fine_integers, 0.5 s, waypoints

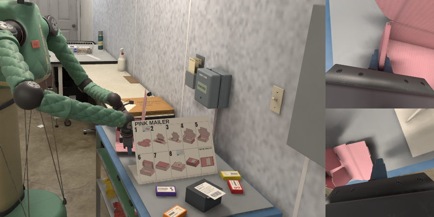R 765 -238 53, 4 32 -95, 21 -93 -31, 0. L 682 156 33, 56 7 -82, 23 -97 7, 9. Base. Camera 1149 -1908 893, -12 94 -33, 99 15 6
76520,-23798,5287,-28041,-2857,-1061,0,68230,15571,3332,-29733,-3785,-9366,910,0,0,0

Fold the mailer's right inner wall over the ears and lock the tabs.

76067,-21502,3135,-27537,-2909,-1001,0,68271,15552,3282,-29725,-3798,-9471,135,-1,3,4
